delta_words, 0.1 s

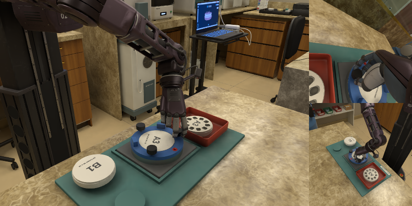R 60 364 554, -1 100 1, 5 1 -100, 12, tips 9 26 103, 26 51 104, 4 50 104, -8 36 47, -18 35 43. Base. Camera 427, 0 45 89, 100 0 0

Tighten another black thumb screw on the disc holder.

R right 3 up 1 near 1 cw 2 close 12t512531485i491481492m501490496r500500500l500500500 B500500500
